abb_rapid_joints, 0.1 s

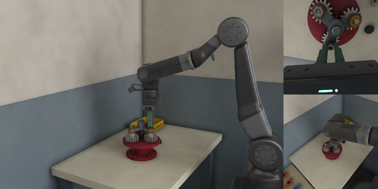R joints -1 24 84 0 72 172, 521 -59 957, 0 0 -100, 16 -99 0, 16. Torso joints 349. Base. Camera 103 1085 1347, 36 -91 -21, -93 -37 -1
MoveAbsJ [-0.8,24.5,83.8,-0.1,71.7,171.7], vmax, fine, tool0;
g_MoveTo 16.0;
Set_torso [348.6];
Set_base [0.0,0.0,0.0];

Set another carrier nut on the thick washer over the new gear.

MoveAbsJ [-0.8,24.6,83.8,-0.1,71.7,171.7], vmax, fine, tool0;
g_MoveTo 26.0;
